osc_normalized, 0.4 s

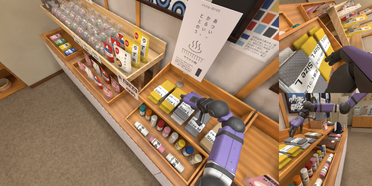R 513 -425 1148, 16 -37 -92, 92 40 0, 88, tips 15 -4 122, 24 99 121, 6 99 123, -9 31 78, -18 32 70. Base. Camera 267 -25 1807, 53 -20 -82, -35 -94 0

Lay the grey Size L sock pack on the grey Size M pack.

[0.042, -0.102, -0.258, 0.000, 0.000, 0.000, -1.00, 0.000, -0.018, 0.000, 0.000, 0.015, -0.005, 0.000, 0.018, 0.000, 0.000, 0.000, 0.000, 0.000, 0.000, 0.000, 0.000, 0.000, 0.000]
